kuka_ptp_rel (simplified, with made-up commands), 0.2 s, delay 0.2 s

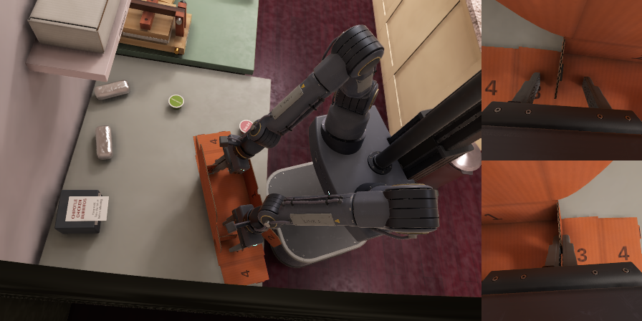R joints -40 43 -31 110 -61 9 75, 544 -112 36, 56 -2 -83, -3 -100 0, 3. L joints -19 43 -7 99 -45 27 48, 556 105 18, 39 -1 -92, -3 -100 0, 69. Torso joints 394. Base. Camera 739 267 1027, -26 -35 -90, -94 29 15

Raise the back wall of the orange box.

R: PTP_REL {A1 -0.05, A2 0.01, A3 -0.03, A4 0.01, A5 0.02, A6 0.00, A7 0.01}
R: GRIP(3.0)
L: PTP_REL {A1 0.35, A2 -0.09, A3 0.37, A4 0.01, A5 0.17, A6 0.16, A7 -0.61}
L: GRIP(1.6)
